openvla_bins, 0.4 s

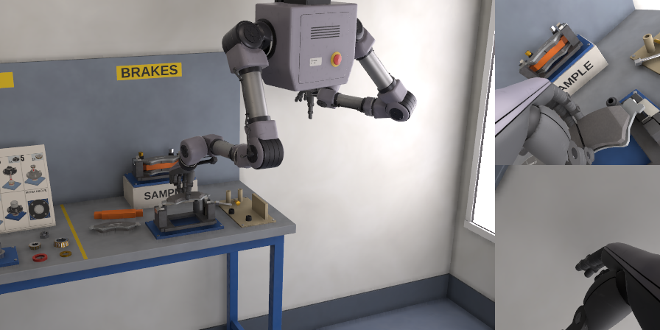R 240 -241 2719, -18 73 66, -36 -67 65, 96, tips 15 -12 123, 26 105 124, 5 106 125, -16 106 122, -40 102 103. L -222 102 2294, -7 96 28, 40 29 -87, 36, tips 15 -21 124, 23 -72 125, 5 -72 125, -12 -43 56, -28 -40 51. Base. Camera 1783, 1 -95 -31

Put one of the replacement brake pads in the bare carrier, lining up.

128 128 128 128 128 128 255 128 128 128 128 128 128 128 128 128 128 128 128 128 128 128 127 136 130 128 128 127 58 128 128 128 128 128 128 128 128 128 128 128 128 128 128 128 128 128 128
